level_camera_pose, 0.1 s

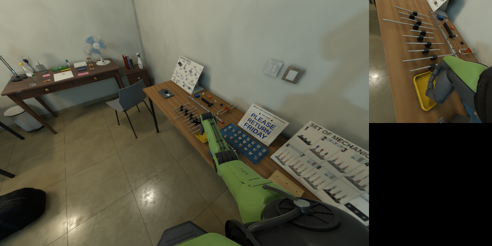R 128 690 577, -4 98 -19, 23 19 95, 0, tips 18 37 106, 19 51 108, 6 45 63, -10 43 56. Base. Head -17 45. Camera 737, 0 71 70, 100 0 0
R532672394496598481523519595000t500500500i500500500m500500500r500500500 B500500500 E500500

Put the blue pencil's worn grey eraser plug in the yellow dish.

R532677394496598481521519596000t500511494i503487491
